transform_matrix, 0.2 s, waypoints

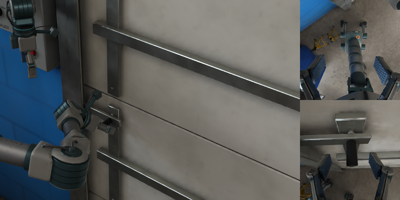R 519 -41 991, 63 39 -67, 53 -85 1, 77. L 308 65 1202, 0 0 -100, 0 -100 0, 96. Camera 104 -1370 2052, 34 75 -56, 92 -38 4
right matrix: 0.568 0.528 0.631 0.519 0.358 -0.849 0.388 -0.041 0.741 0.006 -0.672 0.991; gripper: 0.077
left matrix: 1.000 0.002 -0.001 0.308 0.002 -1.000 0.000 0.065 -0.001 0.000 -1.000 1.202; gripper: 0.096

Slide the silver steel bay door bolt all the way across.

right matrix: 0.568 0.527 0.632 0.502 0.357 -0.850 0.387 -0.053 0.741 0.006 -0.671 1.001; gripper: 0.096
left matrix: 1.000 0.002 0.000 0.308 0.002 -1.000 0.000 0.064 0.000 0.000 -1.000 1.202
